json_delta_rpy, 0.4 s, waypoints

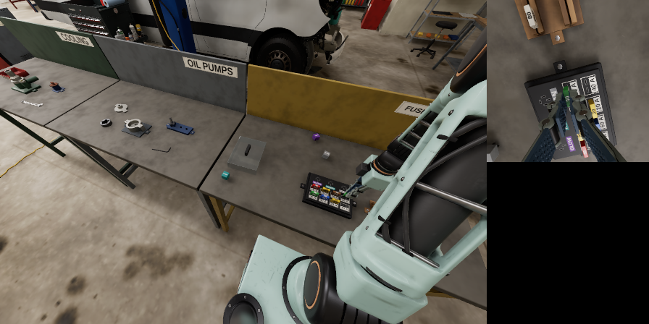R 415 -119 78, -1 0 -100, -100 -1 1, 8. Base. Camera -13 164 677, 53 23 -81, 40 -92 0

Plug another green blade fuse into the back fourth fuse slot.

{"arm": {"position": {"x": -0.4, "y": -0.3, "z": -8.8}, "grip": 0.00}, "base": {"forward": 0.0, "left": 0.1, "turn_left": 0.0}}
